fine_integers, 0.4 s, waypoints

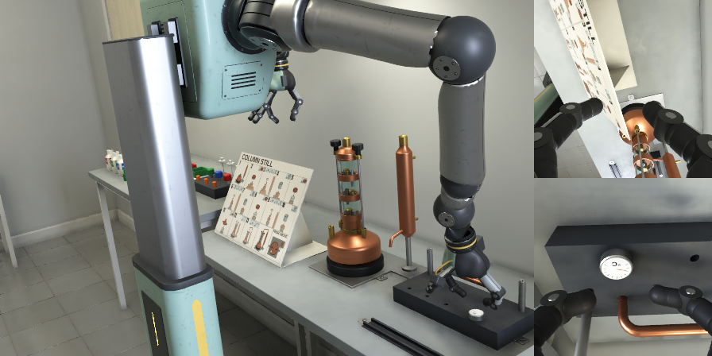R 377 -427 76, 29 3 -96, -5 100 1, 42, tips 0 -31 129, 23 99 133, 0 29 131, -23 102 129. L 446 324 402, 0 -1 -100, 94 -33 1, 35, tips 0 27 144, 23 -102 129, 0 -26 146, -23 -98 133. Base. Camera -519 -1119 674, 50 83 -26, 83 -54 -11
37713,-42746,7641,-690,28462,281,4205,0,-3089,12863,2303,9865,13257,0,2886,13087,-2303,10236,12892,44568,32380,40233,25608,18081,-13,3493,0,2690,14434,2303,-10235,12938,0,-2574,14645,-2303,-9774,13341,0,0,0

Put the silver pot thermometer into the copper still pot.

37528,-43034,6276,-689,28462,281,4175,0,-3140,12868,2303,10226,12907,0,2843,13073,-2303,10303,12868,44561,32359,40240,25599,18076,-26,3518,0,2717,14424,2303,-10266,12910,0,-2537,14636,-2303,-10237,12872,15,-4,1
